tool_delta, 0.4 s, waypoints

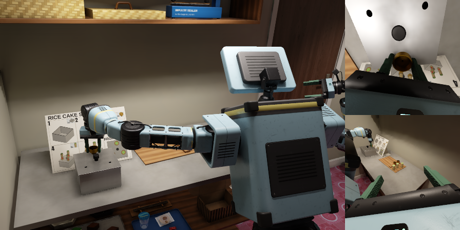R 709 406 1383, -90 25 35, 26 -34 90, 110. L -369 705 1222, 0 100 -1, -100 0 -9, 46. Base. Camera 1642, 1 38 92, 100 -4 0

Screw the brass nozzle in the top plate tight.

R500500500 L500500500500500600492 B500500500
